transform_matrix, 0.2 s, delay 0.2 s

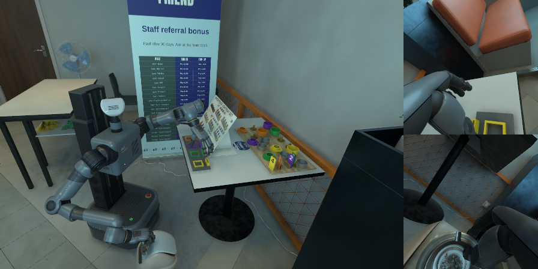R 411 -306 404, 30 23 -92, 77 52 38, 0, tips 16 39 122, 24 57 123, 6 52 123, -14 43 56. L 587 -13 873, 0 0 -100, -91 41 0, 96, tips 17 13 122, 29 -106 123, 6 -107 125, -18 -107 121. Base. Camera 852 -926 1484, -24 85 -48, 95 29 5
right matrix: -0.566 0.766 0.304 0.411 0.824 0.516 0.234 -0.306 0.023 0.383 -0.923 0.404; gripper: 0.000; thumb: 0.016 0.039 0.122; index: 0.024 0.057 0.123; middle: 0.006 0.052 0.123; ring: -0.014 0.043 0.056
left matrix: -0.409 -0.913 0.003 0.587 -0.913 0.409 0.002 -0.013 -0.003 -0.001 -1.000 0.873; gripper: 0.096; thumb: 0.017 0.013 0.122; index: 0.029 -0.106 0.123; middle: 0.006 -0.107 0.125; ring: -0.018 -0.107 0.121
base: 0.000 0.000 0.000

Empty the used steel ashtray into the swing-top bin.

right matrix: -0.574 0.634 0.518 0.403 0.818 0.437 0.373 -0.311 0.011 0.638 -0.770 0.393; thumb: 0.016 0.054 0.117; index: 0.024 0.054 0.122; middle: 0.006 0.042 0.118; ring: -0.013 0.043 0.056
left matrix: -0.409 -0.913 0.003 0.587 -0.913 0.409 0.003 -0.013 -0.004 -0.002 -1.000 0.873
